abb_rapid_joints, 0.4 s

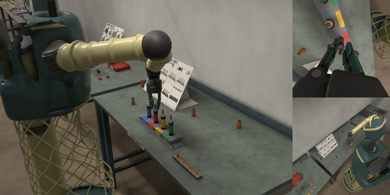R joints 108 40 52 130 84 61 16, 533 -117 155, 0 0 -100, -95 33 0, 22. Torso joints 815. Base. Camera 252 -1682 957, 13 89 -43, 98 -17 -5
MoveAbsJ [108.2,39.8,52.0,129.9,84.0,61.3,16.1], vmax, fine, tool0;
g_MoveTo 22.5;
Set_torso [814.5];
Set_base [0.0,0.0,0.0];

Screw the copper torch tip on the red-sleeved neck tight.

MoveAbsJ [108.3,38.9,50.8,128.5,84.2,59.8,-30.9], vmax, fine, tool0;
Set_torso [822.4];
